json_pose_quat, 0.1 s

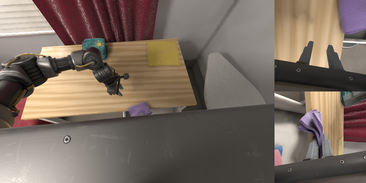R 263 -50 908, 84 31 -45, 42 16 89, 10. L 415 67 947, -4 -25 -97, -99 15 0, 35. Base. Camera 109 -6 1616, 40 -4 -91, -9 -100 0
{"right": {"position": [0.263, -0.050, 0.908], "rotation": [0.301, 0.485, 0.700, 0.430], "gripper": 0.010}, "left": {"position": [0.415, 0.067, 0.947], "rotation": [0.098, 0.645, -0.753, 0.084], "gripper": 0.035}, "base": [0.000, 0.000, 0.000]}

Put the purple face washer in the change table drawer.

{"right": {"position": [0.249, -0.050, 0.921], "rotation": [0.271, 0.470, 0.731, 0.413], "gripper": 0.005}, "left": {"position": [0.429, 0.091, 0.950], "rotation": [0.088, 0.657, -0.745, 0.076]}}
